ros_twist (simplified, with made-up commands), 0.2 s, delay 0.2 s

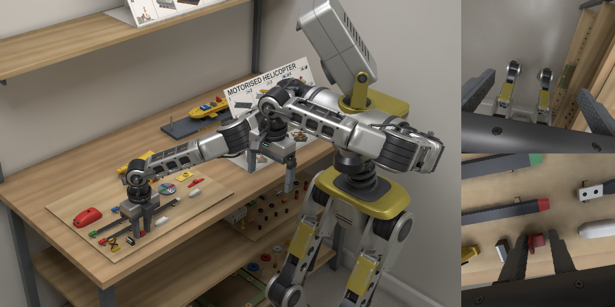R 543 -353 23, 0 -1 -100, -100 -3 0, 29. L 403 2 322, 0 0 -100, 0 -100 0, 110. Base. Camera 1392 804 1200, -61 -58 -54, -70 72 2

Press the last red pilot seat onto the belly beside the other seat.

right_twist: {linear: {x: 0.000, y: 0.000, z: 0.000}, angular: {x: 0.00, y: 0.00, z: 0.00}}
right_gripper: {position: 0.000}
left_twist: {linear: {x: 0.000, y: 0.000, z: 0.000}, angular: {x: 0.00, y: 0.00, z: 0.00}}
left_gripper: {position: 0.110}
cmd_vel: {linear: {x: 0.000, y: 0.000}, angular: {z: 0.00}}
